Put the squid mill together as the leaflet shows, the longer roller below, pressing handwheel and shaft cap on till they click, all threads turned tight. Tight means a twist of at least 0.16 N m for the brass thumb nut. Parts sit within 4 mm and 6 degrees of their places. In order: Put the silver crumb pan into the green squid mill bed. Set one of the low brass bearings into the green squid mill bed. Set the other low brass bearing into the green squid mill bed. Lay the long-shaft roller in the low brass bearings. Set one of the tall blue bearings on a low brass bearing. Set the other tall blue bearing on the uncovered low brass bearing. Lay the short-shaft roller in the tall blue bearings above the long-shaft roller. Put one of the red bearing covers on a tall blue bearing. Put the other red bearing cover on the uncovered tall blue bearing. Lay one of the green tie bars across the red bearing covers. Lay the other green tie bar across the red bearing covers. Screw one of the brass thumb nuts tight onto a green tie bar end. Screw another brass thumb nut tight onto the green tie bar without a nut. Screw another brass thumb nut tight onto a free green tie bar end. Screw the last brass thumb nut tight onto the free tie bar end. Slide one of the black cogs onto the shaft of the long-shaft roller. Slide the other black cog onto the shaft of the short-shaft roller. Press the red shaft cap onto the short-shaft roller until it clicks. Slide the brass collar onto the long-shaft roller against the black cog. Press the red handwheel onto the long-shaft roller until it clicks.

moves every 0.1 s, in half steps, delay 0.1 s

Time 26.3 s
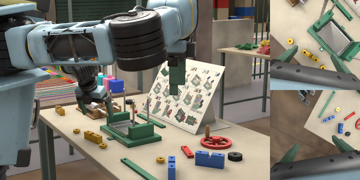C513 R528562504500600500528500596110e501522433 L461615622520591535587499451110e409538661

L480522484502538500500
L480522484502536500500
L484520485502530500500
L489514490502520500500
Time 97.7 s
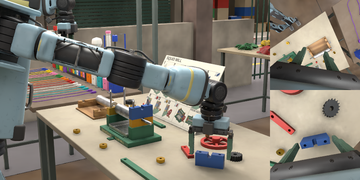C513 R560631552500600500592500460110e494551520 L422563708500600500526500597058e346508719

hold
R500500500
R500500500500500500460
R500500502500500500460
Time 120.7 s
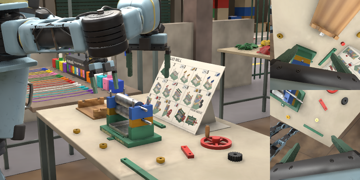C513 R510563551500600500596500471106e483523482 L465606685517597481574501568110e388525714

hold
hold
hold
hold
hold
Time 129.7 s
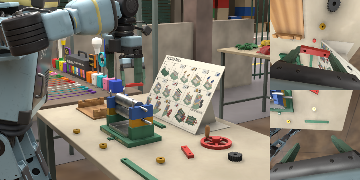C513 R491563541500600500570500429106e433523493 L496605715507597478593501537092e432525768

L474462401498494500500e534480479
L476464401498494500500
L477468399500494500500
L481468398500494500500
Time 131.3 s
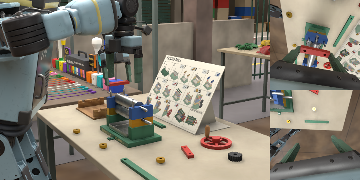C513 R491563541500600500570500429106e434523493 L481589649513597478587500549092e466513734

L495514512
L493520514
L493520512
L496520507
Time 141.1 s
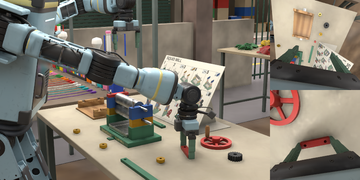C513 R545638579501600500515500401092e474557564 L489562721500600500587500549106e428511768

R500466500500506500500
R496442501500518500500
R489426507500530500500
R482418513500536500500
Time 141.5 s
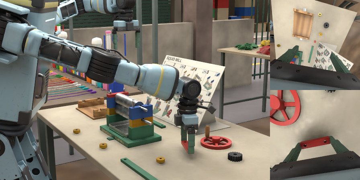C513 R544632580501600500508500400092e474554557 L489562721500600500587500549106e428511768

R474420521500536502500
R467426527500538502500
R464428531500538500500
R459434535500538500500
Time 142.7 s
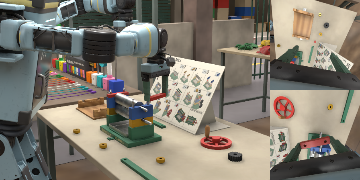C513 R517592602501600500430501428092e474536538 L489562721500600500587500549106e428511768

R439490544500536500500
R453498534500526502500
R470502522500516502500
R486502510500510500500
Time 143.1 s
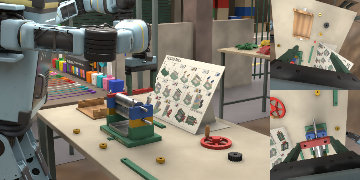C513 R505589611501600500415501448092e475536541 L489562721500600500587500549106e428511768

hold
hold
hold
R504506493
R507514488
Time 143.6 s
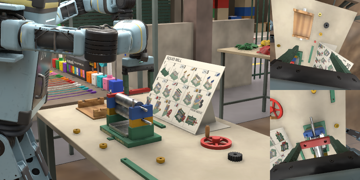C513 R503589613501600500413501452092e475536541 L489562721500600500587500549106e428511768

R509518487498498500500
R508520490
R505520495
R501518498
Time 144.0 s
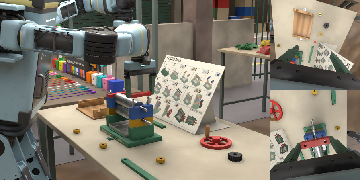C513 R505593610501600499413500451092e474538540 L489562721500600500587500549106e428511768

R500516500
R500516500
hold
hold
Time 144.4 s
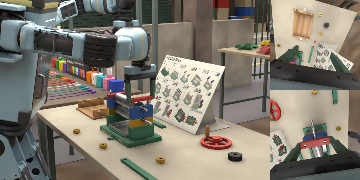C513 R505597610501600499413500451092e474540540 L489562721500600500587500549106e428511768

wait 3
R502502500
R501502498
R503502497
hold
R504502501
R502502501
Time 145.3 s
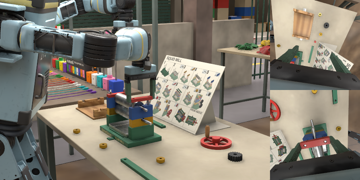C513 R505597610500600499413500451092e474540540 L489562721500600500587500549106e428511768

R498502500
R498502499
R497502497
R499504496
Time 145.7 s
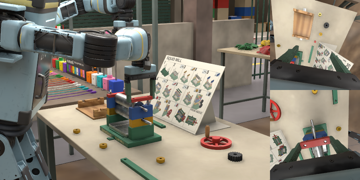C513 R505597610501600499413500451092e474540540 L489562721500600500587500549106e428511768

R501504498
R502504500500500500500
R502506500
hold
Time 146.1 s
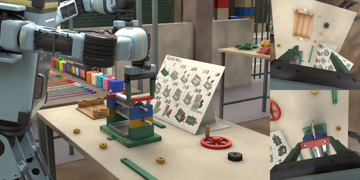C513 R505597610500600499413500451092e474540540 L489562721500600500587500549106e428511768

hold
R502504500
R500502500
hold
R496502501
R498502499
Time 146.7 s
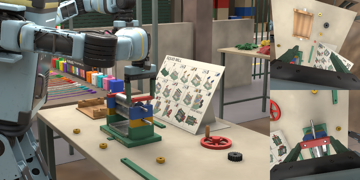C513 R505597610501600499413500451092e474540540 L489562721500600500587500549106e428511768

R499502496500502500500
R503498497
R506498499
R505498503500498500500
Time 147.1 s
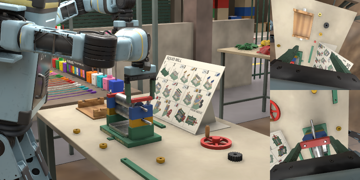C513 R505597610500600499413500451092e474540540 L489562721500600500587500549106e428511768

R501498504
hold
R498500500
hold
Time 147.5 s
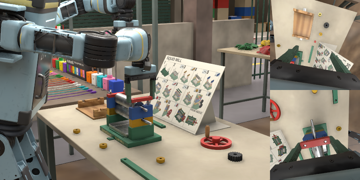C513 R505597610501600499413500451092e474540540 L489562721500600500587500549106e428511768

R500502498
hold
hold
R500500500
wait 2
R501502498
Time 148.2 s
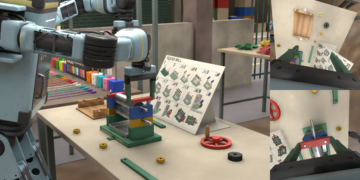C513 R505597610501600499413500451092e474540540 L489562721500600500587500549106e428511768

R503504497
R503508497
R503510497
R501512498
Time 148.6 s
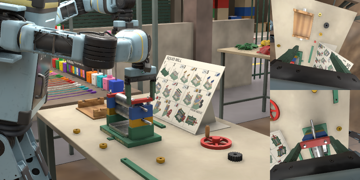C513 R505599610500600500413500451092e474541540 L489562721500600500587500549106e428511768

R501510498
R501510498
R501510498
R503510497
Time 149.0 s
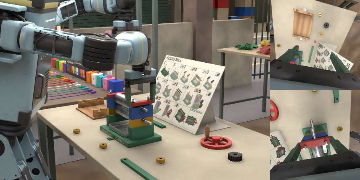C513 R505601610500600500413500451092e473542540 L489562721500600500587500549106e428511768

R503510497
hold
hold
hold
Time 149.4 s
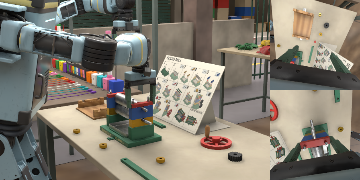C513 R505602610501600500413501451092e473543540 L489562721500600500587500549106e428511768

R502500500500500500500
hold
hold
hold
R500500500
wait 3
R500500500500500500514
hold
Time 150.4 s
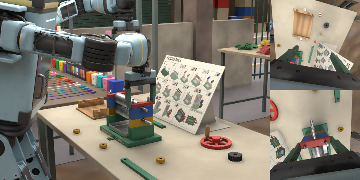C513 R505602610501600500413501451092e473543540 L489562721500600500587500549106e428511768

hold
hold
R500498500
R501484498
R502468491
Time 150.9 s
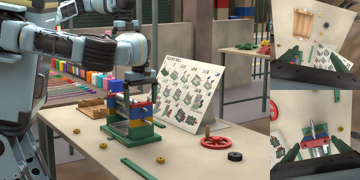C513 R505602610501600500413501451106e473543540 L489562721500600500587500549106e428511768

R502448473498500499500
R500442451
R501464421498500499500
R503500403498500499460
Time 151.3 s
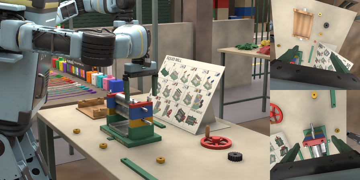C513 R505592604502600499413501451106e472538535 L489562721500600500587500549106e428511768

R501526397500500498460
R500542401500500498460
R501552405500500500460
R500556407500500500471
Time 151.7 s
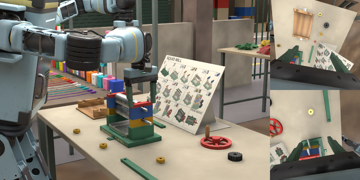C513 R505596583503600498413502451074e463539519 L489562721500600500587500549106e428511768

R500556407500500500500e453510450
R498558408e454506456
R498556408500500502500
R496556408
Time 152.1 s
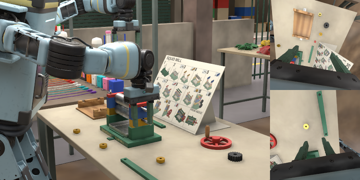C513 R505608562503600498413502451045e452541508 L489562721500600500587500549106e428511768

R496554410503500503500
R496550417
R497538439500500502500
R497524464
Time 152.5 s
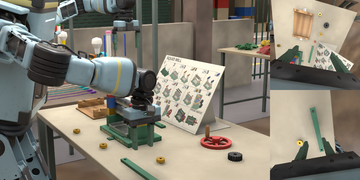C513 R504620543501600500413501451045e444544501 L489562721500600500587500549106e428511768

R500510484
R501502496500500500500
R500500500
hold
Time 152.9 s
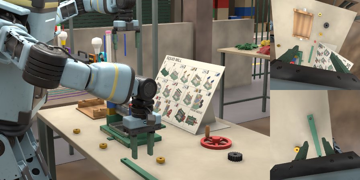C513 R504623538500600500413500451045e442545500 L489562721500600500587500549106e428511768

R500504500
R500518500
R500534500
R502548500
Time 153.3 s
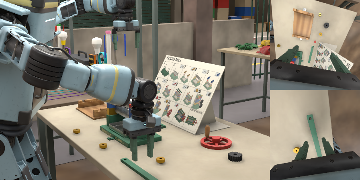C513 R504626538500600500413500451045e442545500 L489562721500600500587500549106e428511768

R502556500
R500550500
R500536502
R500518500
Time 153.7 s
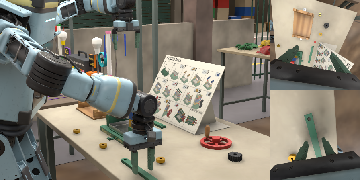C513 R504636538500600500413500451045e443550503 L489562721500600500587500549106e428511768

hold
hold
R500500500500500500460
R500500500500500500460
R500500502500500500460
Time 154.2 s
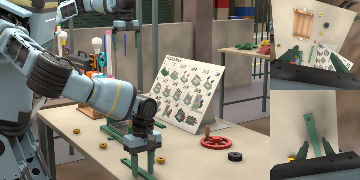C513 R504638538500600500413500451040e444551503 L489562721500600500587500549106e428511768

hold
hold
hold
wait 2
R500482500
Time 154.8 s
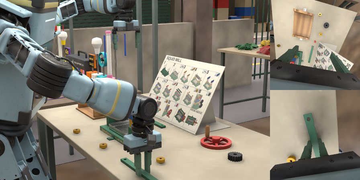C513 R504638538500600500413500451021e444551503 L489562721500600500587500549106e428511768

R499462506e500478492
R501438529
R494424553502500501500
R489420573
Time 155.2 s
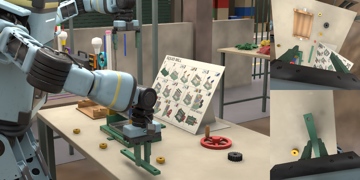C513 R504629542500600500413500451021e444548502 L489562721500600500587500549106e428511768

R481426581
R476432586
R472436587
R468438588e535484524
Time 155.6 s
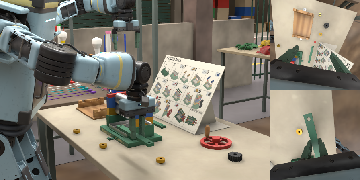C513 R500613560500600500413500451021e448544504 L489562721500600500587500549106e428511768

R469440590e539482532
R469444590e543486539
R472444594500502500500e544486547
R472452595e551490557
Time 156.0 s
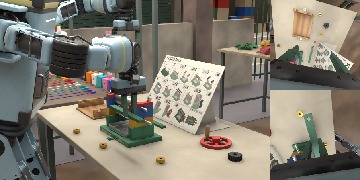C513 R493600580500600500413501451021e456541511 L489562721500600500587500549106e428511768

R479452598e554488567
R482462601e554492577
R489466606500500498500e550490587
R493478607e546494594
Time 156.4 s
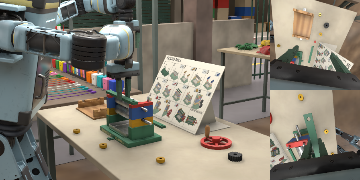C513 R489591601500600500412500452021e467539525 L489562721500600500587500549106e428511768

R498490601e537498592
R500500576500500500500e526502572
R504502549
R503502522
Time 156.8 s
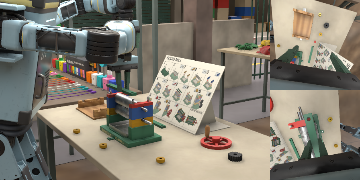C513 R489590621501600499412500452021e475538544 L489563721500600500587500549106e428511768

hold
hold
hold
R498510500
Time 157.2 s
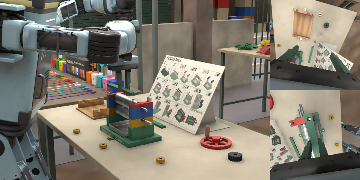C513 R489590622501600499412501452021e476538547 L489562721500600500587500549106e428511768

R498522500
R500524500502500501500
R502520500
R500520500
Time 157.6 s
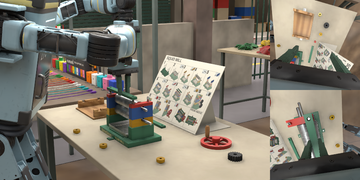C513 R489594622501600500412501452021e476540547 L489562721500600500587500549106e428511768

R500518500
R500508500
hold
hold
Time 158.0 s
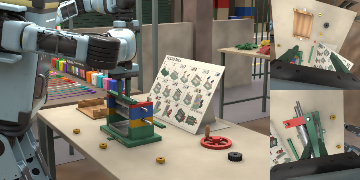C513 R489598622501600500412501452021e475542547 L489562721500600500587500549106e428511768

R500500500
R500504500
R500508500
R500508500
R498506500
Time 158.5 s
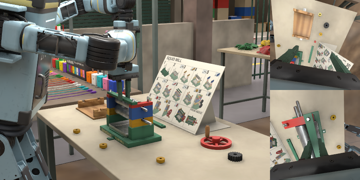C513 R489599622501600500412501452022e475543547 L489562721500600500587500549106e428511768

hold
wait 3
R500498500
hold
hold
